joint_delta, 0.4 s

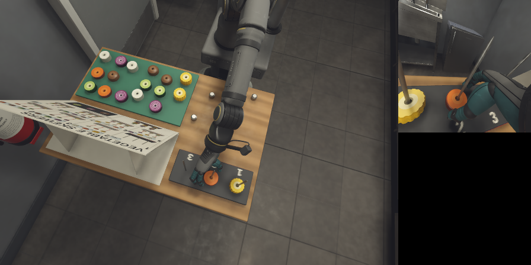R joints -22 41 -17 78 -10 23 66, 673 94 44, 24 31 -92, 80 -60 0, 63, tips 13 3 105, 18 75 105, 3 81 105. Torso joints 448. Base. Camera 771 81 690, -33 -10 -94, -32 95 1

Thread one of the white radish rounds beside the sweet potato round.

R469308468694471491482491t500504500i500497500m500492501 B500500500
